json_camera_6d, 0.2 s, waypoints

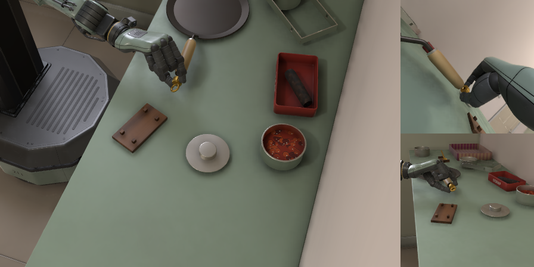R -62 -135 1343, 50 83 23, 67 -21 -71, 8, tips 20 38 148, 21 76 150, 8 54 76, -13 52 68. Camera 1122, 0 -53 -85
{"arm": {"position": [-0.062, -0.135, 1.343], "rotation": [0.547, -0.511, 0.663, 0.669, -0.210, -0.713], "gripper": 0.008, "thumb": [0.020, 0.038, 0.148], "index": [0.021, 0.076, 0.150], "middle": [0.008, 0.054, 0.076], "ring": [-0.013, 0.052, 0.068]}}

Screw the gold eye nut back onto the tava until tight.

{"arm": {"position": [-0.061, -0.138, 1.346], "rotation": [0.546, -0.491, 0.678, 0.671, -0.229, -0.706], "gripper": 0.000, "thumb": [0.021, 0.049, 0.145], "index": [0.023, 0.062, 0.146], "middle": [0.008, 0.053, 0.077], "ring": [-0.013, 0.052, 0.068]}}
